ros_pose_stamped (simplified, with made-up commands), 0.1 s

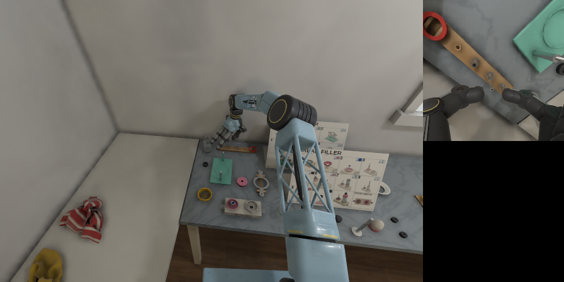R 927 115 909, -4 9 -100, -61 79 9, 28, tips 0 -27 158, 30 125 157, 0 24 160, -30 123 158. Base. Camera 22 206 1737, 73 2 -68, 3 -100 0
pose: {position: {x: 0.9275, y: 0.1153, z: 0.9086}, orientation: {x: 0.321, y: -0.946, z: -0.048, w: 0.004}}
gripper: {position: 0.0281}
thumb: {thumb_x: 0.0000, thumb_y: -0.0271, thumb_z: 0.1581}
index: {index_x: 0.0303, index_y: 0.1248, index_z: 0.1565}
middle: {middle_x: 0.0000, middle_y: 0.0242, middle_z: 0.1605}
ring: {ring_x: -0.0303, ring_y: 0.1233, ring_z: 0.1583}
base: {forward: 0.0000, left: 0.0000, turn_left: 0.000}

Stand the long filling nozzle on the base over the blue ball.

pose: {position: {x: 0.9292, y: 0.1156, z: 0.8713}, orientation: {x: 0.320, y: -0.946, z: -0.048, w: 0.003}}
gripper: {position: 0.0282}
thumb: {thumb_x: 0.0000, thumb_y: -0.0276, thumb_z: 0.1582}
index: {index_x: 0.0303, index_y: 0.1249, index_z: 0.1565}
middle: {middle_x: 0.0000, middle_y: 0.0244, middle_z: 0.1604}
ring: {ring_x: -0.0303, ring_y: 0.1255, ring_z: 0.1564}
